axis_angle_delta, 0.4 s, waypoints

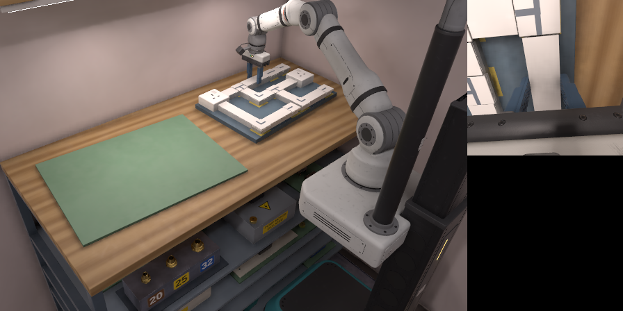R 731 -164 932, -1 1 -100, 100 6 -1, 42. Base. Camera -377 969 1744, 58 -54 -61, -66 -75 4

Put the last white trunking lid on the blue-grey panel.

position: 0.0 0.0 -1.5; rotation: 0.01 -0.97 -0.25 0.2; gripper: 3.2
base: 0.1 0.0 0.0
